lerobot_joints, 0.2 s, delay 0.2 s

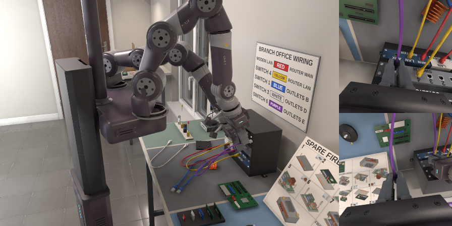R joints 36 19 22 133 -28 -19 7, 349 -361 262, 40 -10 -91, 25 97 0, 12. L joints -51 79 -11 77 136 -19 -105, 465 -226 134, 40 -12 -91, 27 96 0, 12. Torso joints 912. Base. Camera -320 -1008 735, 45 81 -38, 87 -50 -2
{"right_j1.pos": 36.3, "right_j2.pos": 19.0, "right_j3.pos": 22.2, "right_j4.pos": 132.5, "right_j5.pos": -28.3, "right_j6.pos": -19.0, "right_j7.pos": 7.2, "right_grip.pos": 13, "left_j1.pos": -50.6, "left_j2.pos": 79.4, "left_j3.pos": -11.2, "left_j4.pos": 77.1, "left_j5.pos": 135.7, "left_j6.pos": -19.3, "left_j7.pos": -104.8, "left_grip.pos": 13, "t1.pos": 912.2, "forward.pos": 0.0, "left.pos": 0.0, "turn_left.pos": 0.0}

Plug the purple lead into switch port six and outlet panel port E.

{"right_j1.pos": 36.3, "right_j2.pos": 19.3, "right_j3.pos": 22.2, "right_j4.pos": 132.4, "right_j5.pos": -28.5, "right_j6.pos": -18.9, "right_j7.pos": 7.3, "right_grip.pos": 0, "left_j1.pos": -50.9, "left_j2.pos": 80.0, "left_j3.pos": -11.5, "left_j4.pos": 75.7, "left_j5.pos": 135.5, "left_j6.pos": -20.6, "left_j7.pos": -104.3, "left_grip.pos": 0, "t1.pos": 912.4, "forward.pos": 0.1, "left.pos": 0.0, "turn_left.pos": 0.0}
